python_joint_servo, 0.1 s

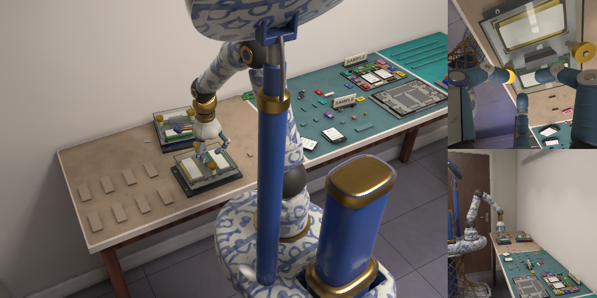R joints -3 11 2 128 -1 41 62, 400 26 114, 0 0 -100, 55 -84 0, 38, tips 0 -27 132, 23 13 132, -23 13 133. Torso joints 550. Base. Camera -546 563 1046, 65 -41 -64, -56 -83 -4
arm.servo_j([-0.048, 0.188, 0.031, 2.231, -0.009, 0.719, 1.076])
arm.gripper.move(0.038)
arm.move_thumb(0.000, -0.027, 0.132)
arm.move_index(0.023, 0.013, 0.132)
arm.move_middle(-0.023, 0.013, 0.133)
torso.move(0.550)
base.move(0.000, 0.000, 0.000)

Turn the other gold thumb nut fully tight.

arm.servo_j([-0.003, 0.206, 0.075, 2.200, -0.021, 0.734, 0.742])
arm.move_index(0.024, 0.014, 0.132)
